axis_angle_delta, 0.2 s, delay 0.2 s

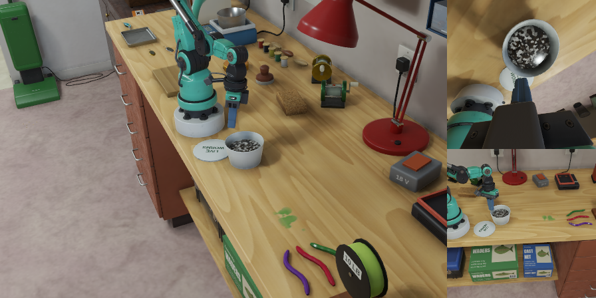R 119 -149 978, -13 -7 -99, 2 -100 7, 0. Camera 303 -1251 1632, -16 82 -55, 99 14 -7

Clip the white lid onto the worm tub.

position: -2.9 -0.9 -1.1; rotation: 0.85 -0.04 0.52 18.0
